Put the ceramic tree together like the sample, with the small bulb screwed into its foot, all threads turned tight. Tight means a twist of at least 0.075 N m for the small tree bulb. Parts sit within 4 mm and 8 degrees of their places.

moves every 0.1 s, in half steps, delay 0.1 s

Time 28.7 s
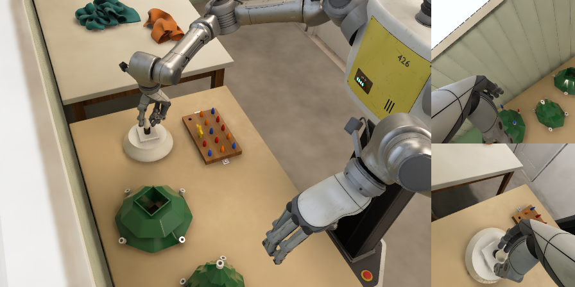C548 R458740481467588466562547562027t515529634i526572635m507572635r489544571e518677544 L547656336500600500591500541104t509510633i525388635m506387635r489387631e647619306

Rt501504500i500495500m500496500
Rt500499500i500495500m500496500
Rt500505498i500497499m500498498
Rt501511497i499496498m500496498r500500497
Rt501512497
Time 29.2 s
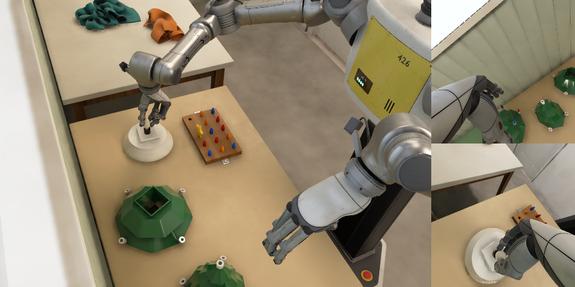C548 R458740481467588466562547562020t516532634i526568635m507568635r489544570e518677544 L547656336500600500591500541104t509510633i525388635m506387635r489387631e647619306

R502498501500514500500t501511497i499496499m500496499r500500497
R504498499500538500500t501510497r500500497
R507498496500566500500t501510497m500495498r500500497
R506498493500588500500t501510497r500500497
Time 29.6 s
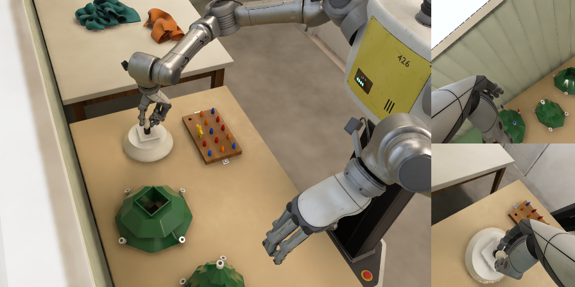C548 R458740481459588476576547545019t516533634i525568635m507568635r489544566e518679542 L547656336500600500591500541104t509510633i525388635m506387635r489387631e647619306

R504498491500600500500t501511497i499495498r500501497
R504498491500606500500t501512497i499494498m499494498r500501497
R503498490500606500500t501514496i499493498m499493498r500501497e506532470
R501498490498606499500t501515496e505530472
